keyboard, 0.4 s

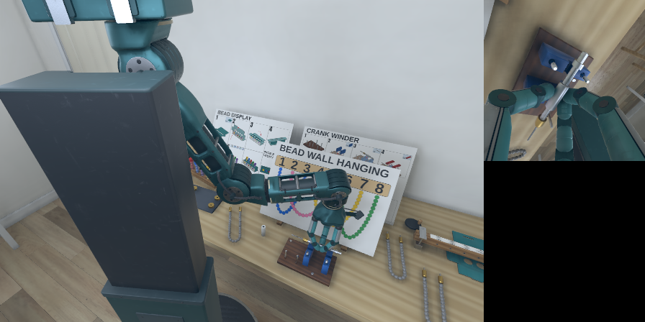R 228 649 482, -16 94 -29, -46 -33 -82, 8, tips 0 -23 152, 6 3 153, -7 4 152. Base. Camera 738, -2 56 83, 100 3 0

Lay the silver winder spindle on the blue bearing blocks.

> a1 r4 s1 x8
